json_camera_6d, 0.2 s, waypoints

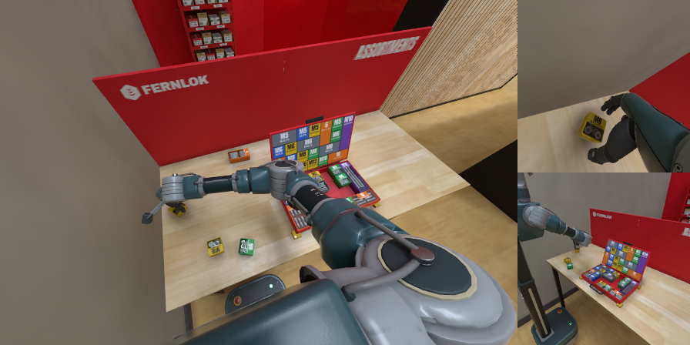R -334 128 685, 2 57 82, -85 -42 31, 75, tips 15 2 125, 24 92 126, 7 92 126, -10 40 66, -21 39 60. Base. Head -20 55. Camera 712, 0 -57 -82
{"arm": {"position": [-0.334, 0.128, 0.685], "rotation": [-0.522, 0.705, -0.480, -0.852, -0.418, 0.313], "gripper": 0.075, "thumb": [0.015, 0.002, 0.125], "index": [0.024, 0.092, 0.126], "middle": [0.007, 0.092, 0.126], "ring": [-0.010, 0.040, 0.066], "little": [-0.021, 0.039, 0.060]}, "base": [0.000, 0.000, 0.000], "head": [-0.348, 0.961]}

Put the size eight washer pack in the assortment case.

{"arm": {"position": [-0.343, 0.134, 0.695], "rotation": [-0.462, 0.727, -0.508, -0.887, -0.377, 0.267], "gripper": 0.075, "thumb": [0.015, 0.002, 0.125], "index": [0.024, 0.092, 0.126], "middle": [0.007, 0.092, 0.126], "ring": [-0.010, 0.040, 0.066], "little": [-0.021, 0.039, 0.059]}, "base": [0.000, 0.000, 0.000], "head": [-0.347, 0.961]}
